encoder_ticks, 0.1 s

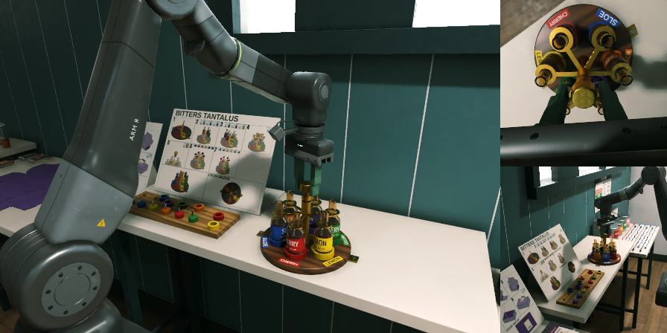R joints 13 36 77 0 67 -168, 557 -184 164, 0 0 -100, 43 90 0, 39. Torso joints 476. Base. Camera -147 -441 494, 81 47 -35, 49 -87 -2
2200,2457,2921,2050,2814,134,39,476,0,0,2048

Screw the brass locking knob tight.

2200,2458,2921,2050,2814,135,0,476,0,0,2048
